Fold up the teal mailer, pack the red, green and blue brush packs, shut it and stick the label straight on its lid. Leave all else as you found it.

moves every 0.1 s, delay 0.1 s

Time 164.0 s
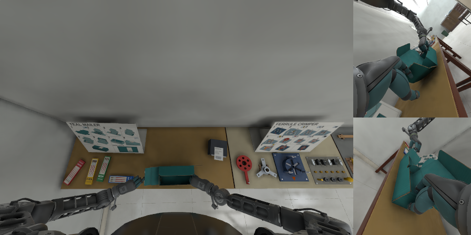C568 R528725227486593535405477523000t512533624i517551623m506546560r490543556e621622197 L443717227546576546420558484026t515481624i515425625m506457574r490460566e369610208 E500569

L535479499
L537485499i499500500
L535492499
L530496500
L517499499
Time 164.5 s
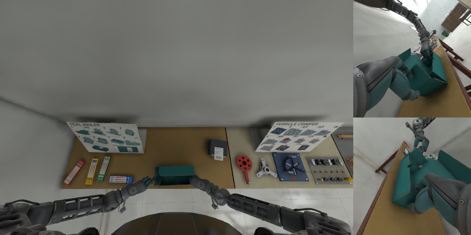C568 R528725227486593535405477523000t512533624i517551623m506546560r490543556e621622197 L461709227546576545420557484025t515481624i515426625m506457574r490460566e370612207 E500569

L506500499
hold
hold
L507502499i500499500
L515504498
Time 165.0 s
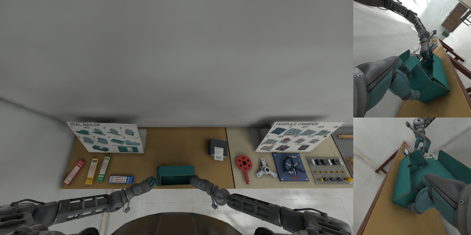C568 R528725227486593535405477523001t512533624i517551623m506546560r490543556e621622197 L465709227546576545420558484025t515481624i515425625m506457574r490460566e371613207 E500569

L519506498
L515509499
L512511499499499502500i501499501
L511512499498498505500
L509513499496497508500
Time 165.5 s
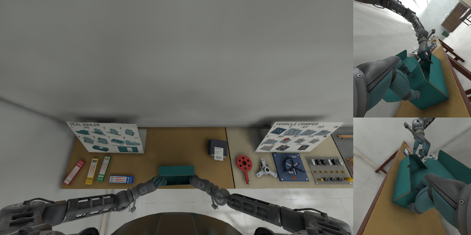C568 R528725227486593535405477523000t512533624i517551623m506546560r490543556e621622197 L473714227543578545419555483026t515481624i515424626m506457574r490460566e376619206 E500569

L507514499495496511500i501500500
L504515499494496513500i500501500
L503515498494496514500
L501515498494496513500
L500514497494496512500t501493499i501508498
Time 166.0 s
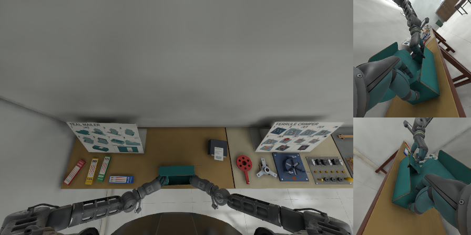C568 R528725227486593535405477523000t512533624i517551623m506546560r490543556e621622197 L475720227525588541411538474027t515482624i515424626m506457574r490460566e379622198 E500569

L499509498496497508500t501492499i501510498m500500498r500500499
L497504498t501492499m500500498r500500498
L496502498500500502500t502491499m500500498r500500497
L496502498500500501500t502490498i500505499m500500498
Lt502489498i500507499m500500498r500500498
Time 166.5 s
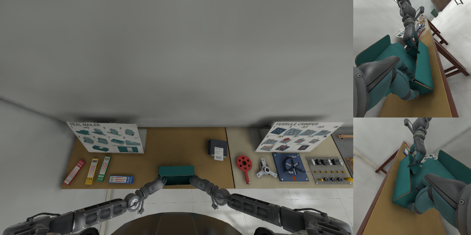C568 R528725227486593535405477523000t512533624i517551623m506546560r490543556e621622197 L474723226515592537409527469020t514478624i516430625m506456572r490459564e380622194 E500569

L496502499499499501500t503489498i501508499m500500497
L495502498t503488498i501510498r500499499
L494502498t503486498i501511498r500499499
L494502498500500501500t504485497i501512497
L493502499t504484497i502514497r500500499
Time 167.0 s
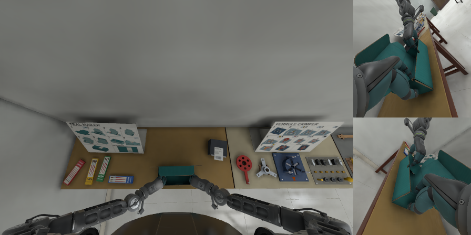C568 R528725227486593535405477523000t512533624i517551623m506546560r490543556e621622196 L474724226513592536409526468018t514475624i515431625m506454571r490459562e380622193 E500569

L493502499t504483496i502516496m500501498r500500499
L492502499t504482496i502517496
Lt504481495i502519495r500500499
Lt504480494i502520494r500500499
L492502499t504479494i502521494m500501499
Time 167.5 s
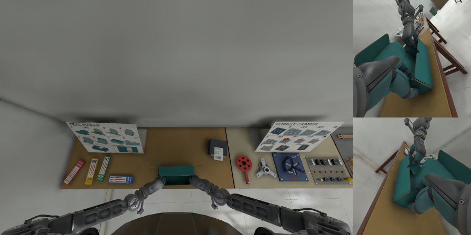C568 R528725227486593535405477523000t512533624i517551623m506546560r490543556e621622196 L473724226513592536409525468016t514474624i515432625m506453570r490459560e380622193 E500569

Lt505478493i503521493r500500499
hold
Lt505475492i504523492m500501499
Lt505474491i503523492r500499499
Lt505473491
